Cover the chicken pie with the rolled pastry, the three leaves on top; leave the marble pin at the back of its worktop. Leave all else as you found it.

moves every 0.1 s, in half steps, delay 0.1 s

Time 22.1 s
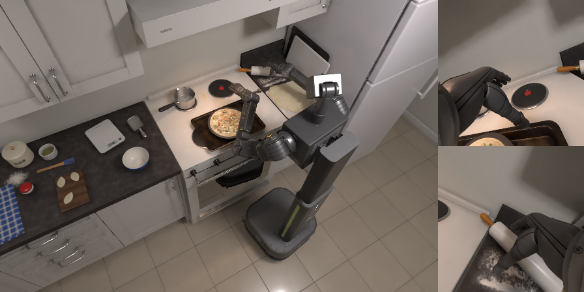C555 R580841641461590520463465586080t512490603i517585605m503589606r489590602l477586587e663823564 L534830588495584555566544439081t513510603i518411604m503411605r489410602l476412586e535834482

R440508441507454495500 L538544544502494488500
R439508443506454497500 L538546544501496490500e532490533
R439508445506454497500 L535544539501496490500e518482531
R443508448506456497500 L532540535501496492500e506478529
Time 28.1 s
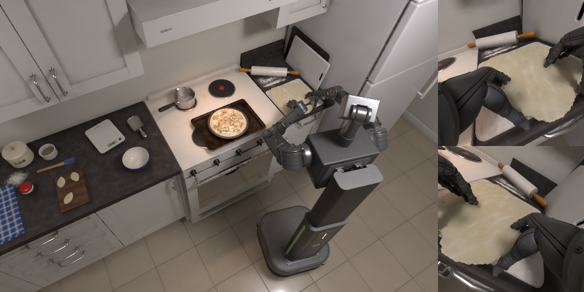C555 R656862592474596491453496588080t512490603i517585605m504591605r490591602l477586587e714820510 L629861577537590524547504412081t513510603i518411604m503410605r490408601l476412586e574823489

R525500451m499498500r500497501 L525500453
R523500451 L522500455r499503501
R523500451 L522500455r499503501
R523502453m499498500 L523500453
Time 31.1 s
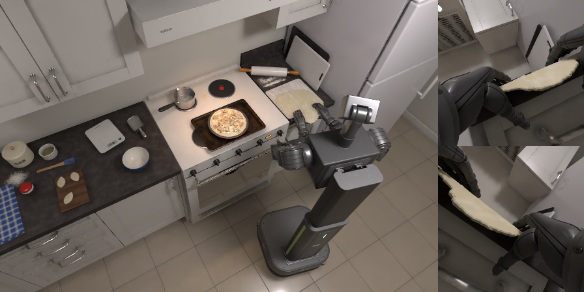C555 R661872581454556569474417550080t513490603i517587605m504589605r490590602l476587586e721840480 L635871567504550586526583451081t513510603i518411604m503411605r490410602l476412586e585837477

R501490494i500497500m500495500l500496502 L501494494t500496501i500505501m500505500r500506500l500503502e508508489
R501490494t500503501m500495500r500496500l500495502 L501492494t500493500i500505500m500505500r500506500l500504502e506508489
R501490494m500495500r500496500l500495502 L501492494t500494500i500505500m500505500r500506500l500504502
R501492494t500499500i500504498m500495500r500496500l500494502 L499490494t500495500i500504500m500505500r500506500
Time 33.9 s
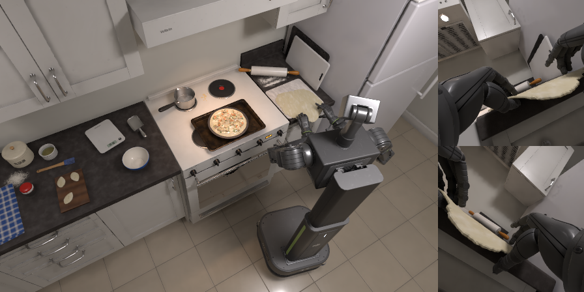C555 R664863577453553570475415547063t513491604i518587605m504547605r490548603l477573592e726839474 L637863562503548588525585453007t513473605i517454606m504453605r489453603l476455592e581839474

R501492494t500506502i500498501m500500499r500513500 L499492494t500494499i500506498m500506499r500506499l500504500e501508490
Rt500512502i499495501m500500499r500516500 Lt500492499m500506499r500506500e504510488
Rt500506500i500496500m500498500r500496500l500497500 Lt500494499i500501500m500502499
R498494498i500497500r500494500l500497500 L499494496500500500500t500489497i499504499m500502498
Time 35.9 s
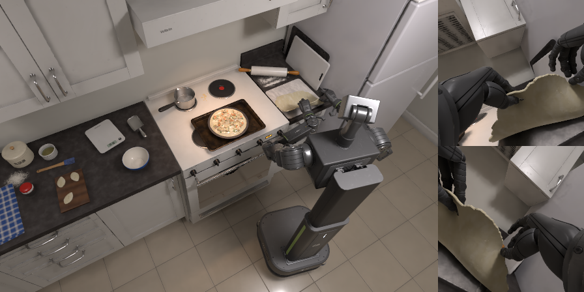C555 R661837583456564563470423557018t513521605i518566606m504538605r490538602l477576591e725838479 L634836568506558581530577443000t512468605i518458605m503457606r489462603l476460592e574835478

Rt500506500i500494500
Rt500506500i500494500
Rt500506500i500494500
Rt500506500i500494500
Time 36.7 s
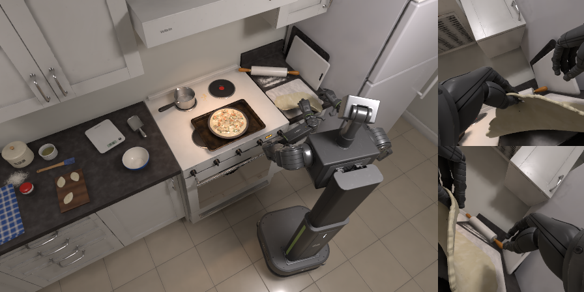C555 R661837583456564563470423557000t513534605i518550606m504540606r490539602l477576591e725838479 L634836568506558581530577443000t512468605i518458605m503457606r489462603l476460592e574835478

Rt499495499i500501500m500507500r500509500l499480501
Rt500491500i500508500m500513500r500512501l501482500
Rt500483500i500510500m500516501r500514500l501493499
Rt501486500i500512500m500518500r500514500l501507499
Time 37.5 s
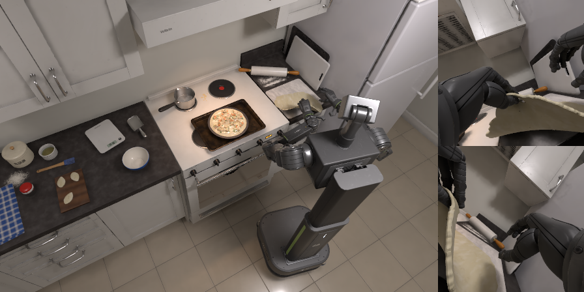C555 R661837583456564563470423557051t513507605i518571606m504572605r490570603l477576591e725838479 L634836568506558581530577443000t512468605i518458605m503457606r489462603l476460592e574835478

Ri500513499m500514500r500514499l500510495
Rt500491498i500506499m500511499r500507499
Ri500504499r500504500l500502499
hold
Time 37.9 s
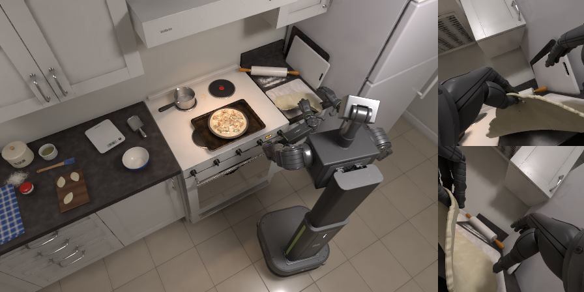C555 R661837583456564563470423557080t513491604i518587605m504588606r489588602l477587586e725838479 L634836568506558581530577443000t512468605i518458605m503457606r489462603l476460592e574835478

Rl500500501
hold
Rl500501499
hold
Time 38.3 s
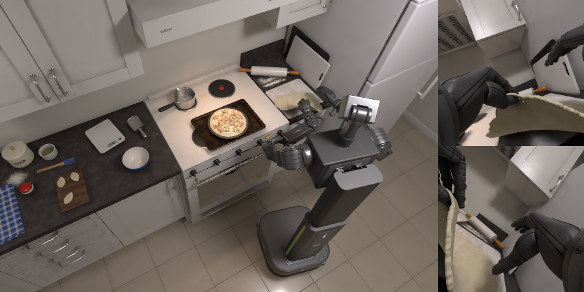C555 R661837583456564563470423557080t513490603i518589604m504589605r489590602l477586587e725838479 L634836568506558581530577443000t512468605i518458605m503457606r489462603l476460592e574835478

hold
R502504482494500497500 L499510490502500500500
R509512467489498494500 L499520480504500503500
R516522446483498494500 L500530472506500503500
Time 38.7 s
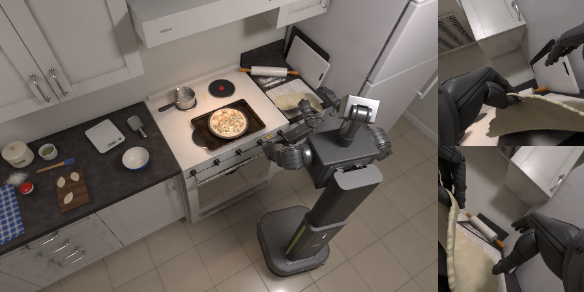C555 R661838581457566561469425559080t513490603i518589604m504589605r489590602l477585587e726838477 L634838567506557582530577444000t512468605i518458605m503457606r489462603l476460592e574836477

R520530432479496493500 L498534467508500503500
R518550432481496493500 L499540465508500503500
R512568441 L498540467508500503500
R504584458 L500540474505500505500
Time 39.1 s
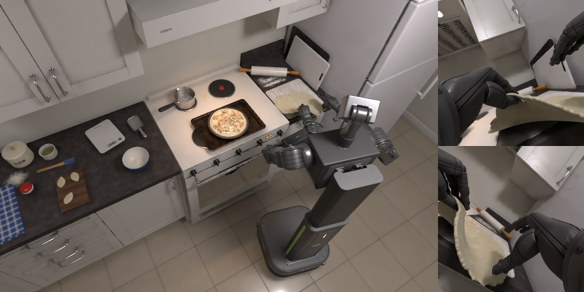C555 R664844571458573553465433565080t513490603i518589604m504590605r489590602l477586587e730837471 L634843563505554584529580447000t512468605i518458605m503457606r489462603l476460592e573838474

R497594475502500500500 L499540478505500505500
R489590494512502504500 L499540480506500503500
R481584509521502507500 L499540482506500503500e503506490
R474568525527502512500l499502499 L498538484506500503500
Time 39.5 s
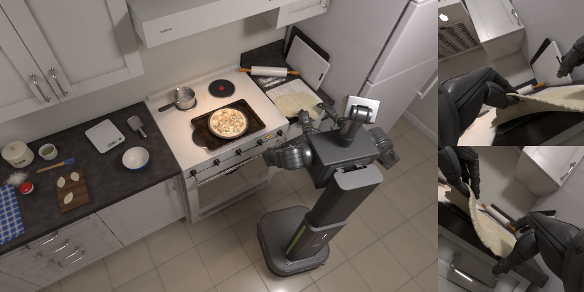C555 R664860568457571556466430563080t513490603i518589604m504590605r489590602l477586587e730838466 L634851559504551586527582450000t512468605i518458605m503457606r489462603l476460592e574841471

R471550532529504512500 L498536486506500503500e510510487
R474534531525504512500 L500534486e513516480
R479522523519502507500 L500532488504500503500e515516480
R486512512 L499520490
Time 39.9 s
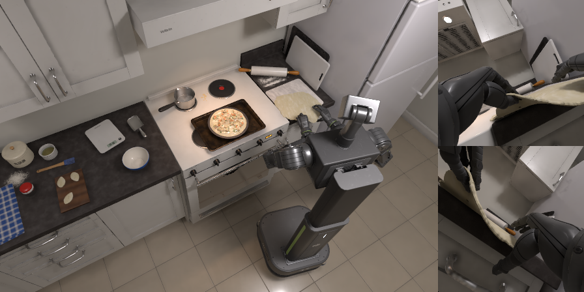C555 R659868573454559567473419552080t513490603i518589604m504590605r489590602l476588586e724841471 L634857557503549587525584452000t512468605i518458605m503457606r489462603l476460592e575843468

L499510494502500500500
L499502496
hold
hold
hold
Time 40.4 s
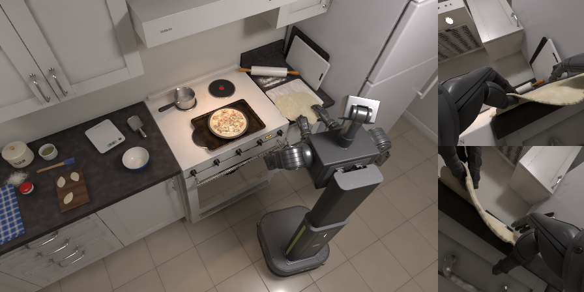C555 R658869575454556568473417550080t513490603i518589604m504590605r489590602l476588586e722842473 L634859556503548588525585453000t512468605i518458605m503457606r489462603l476460592e576844466

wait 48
R498498498502500502500t500501501i500499500r500499500
R501502496504500503500t500510501i500495501m500495500r500495500l500497502
R501504496508500503500i500495501
R501504496506500503500t500508501i500493501m500495500r500496500l500496502
R500500498t500506500i500494500m500495500r500496500l501496502
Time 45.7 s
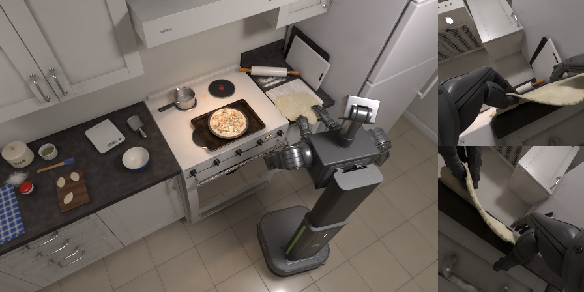C555 R659870575453554570474416547074t513499604i518584605m504585605r490586602l476585587e721842473 L634859556503548588525585453000t512468605i518458605m503457606r489462603l476460592e576844466

R498496498t499506500i500495500m500495500r500496500
Ri500496500m500495500r500496500
R500494498t500506500i500495500m500495500r500496500l500497501
R501494496t500506500i500495500m500495500r500496500l500496502
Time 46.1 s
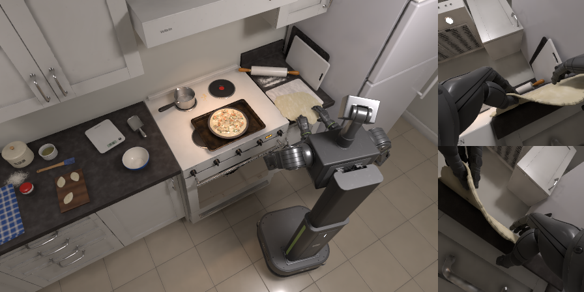C555 R659870575452553570475415547061t512505604i518578605m504580605r490581602l477582589e721842473 L634859556503548588525585453000t512468605i518458605m503457606r489462603l476460592e576844466

R501494494t500506500i500495500m500495500r500496500l500497501
R501492494t500505500i500495500m500495500r500496500l500496502
R501492494t500504500i500495500m500495500r500496500l500495501
R501490494t500503500i500495500m500495500r500495500l500495501
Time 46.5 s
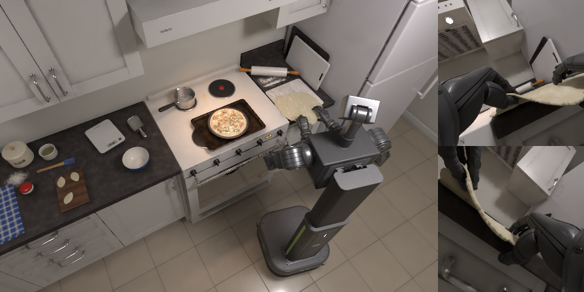C555 R659869574452553570475415547050t512511604i518572605m504574605r490577602l477577591e722842473 L634859556503548588525585453000t512468605i518458605m503457606r489462603l476460592e576844466

R501490494t500503500i500495500m500495500r500495500l500495500
R501490494t500503500i500495500m500495500r500495500l500495500
R501490494t500503500i500495500m500495500r500495500l500496500
R501490492t500503500i500495500m500495500r500495500l500496500
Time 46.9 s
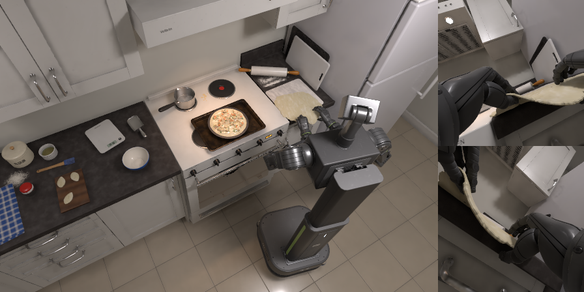C555 R659868574452553570475415547040t512514604i518566605m504568605r490571602l477570592e723842472 L634859556503548588525585453000t512468605i518458605m503457606r489462603l476460592e576844466

R501492492t500503500i500495500m500495500r500495500l500495500
R501492492t500503500i500495500m500495500r500495500
R501490494t500503500i500495500m500495500r500495500l500496500
R501490494t500504500i500495500m500495500r500495500l500495500
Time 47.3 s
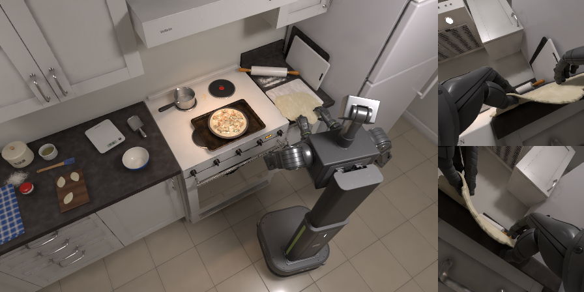C555 R660866573452553570475415547031t512517604i518560605m504562605r490565602l477564592e723842471 L634859556503548588525585453000t512468605i518458605m503457606r489462603l476460592e576844466

R501490494t500504500i500495500m500495500r500495500
R501490494t500504500i500495500m500495500r500495500l500495500
R501490494t500504500i500495500m500495500r500495500l500495500
R501492494t500504500i500495500m500495500r500495500l500495500
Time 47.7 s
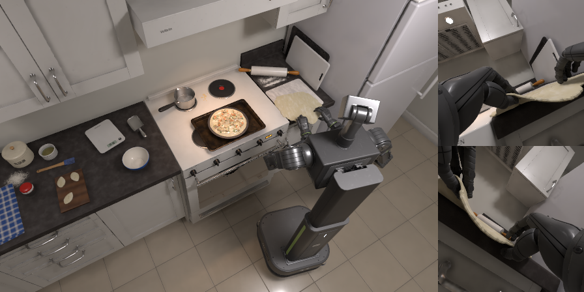C555 R660865572452553570475415547020t513522604i518553605m504555605r490558602l477559592e724842470 L634859556503548588525585453000t512468605i518458605m503457606r489462603l476460592e576844466

R501492494t500504500i500494500m500495500r500495500l500495500
R501490494t500504500i500494500m500495500r500495500l500495500
R501490494t500505500i500494500m500495500r500494500l500495500
R501490494t500505500i500494500m500495500r500494500l500495500
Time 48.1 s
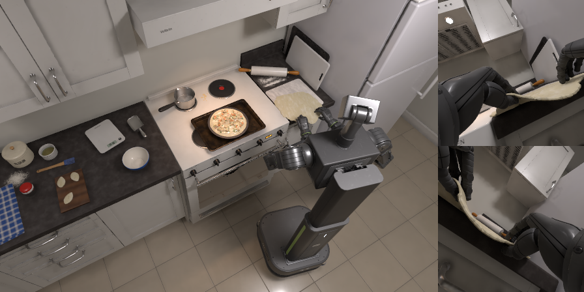C555 R661864571452553570475415547010t513526605i518548606m504550605r490553602l477553592e725841469 L634859556503548588525585453000t512468605i518458605m503457606r489462603l476460592e576844466

R501490492t500505500i500494499m499495500r500494500l500495500
R501490492t500506500i500493498m500495500r500494500l500494500
Rt500507499m500494499r500494500l500494500
R501494496t500506499m500493499r500494500l500494500
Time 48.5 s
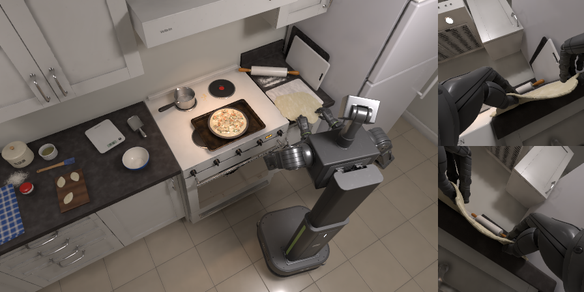C555 R661862571452553570475415547003t512528606i518543606m503545606r490545603l476546592e725841468 L634859556503548588525585453000t512468605i518458605m503457606r489462603l476460592e576844466

Rt500507498i499497499m500497499r500494499l501495500
Rt501512497i499494498m500497498
Rt501517495i499492497m501496497
R499498496t502519494i499490496m501495497r500499500
